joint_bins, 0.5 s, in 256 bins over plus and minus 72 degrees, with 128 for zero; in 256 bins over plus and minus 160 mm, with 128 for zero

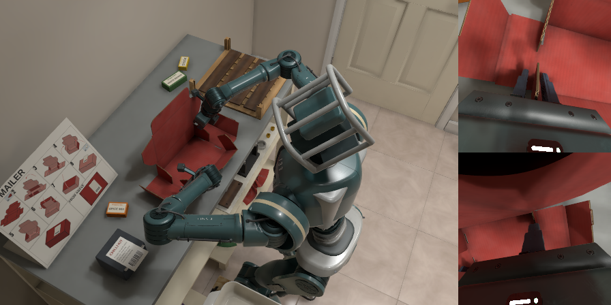R joints 95 31 -102 94 -105 71 -114, 553 -119 82, 35 2 -94, 2 -100 -1, 0. L joints 92 36 -115 123 -139 73 -78, 456 121 26, 58 1 -81, 1 -100 -1, 26. Torso joints 369. Base. Camera -162 762 1365, 34 -51 -79, -84 -55 0

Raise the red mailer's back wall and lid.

128 128 128 128 128 128 128 1 128 125 130 113 134 119 117 39 128 128 128 128
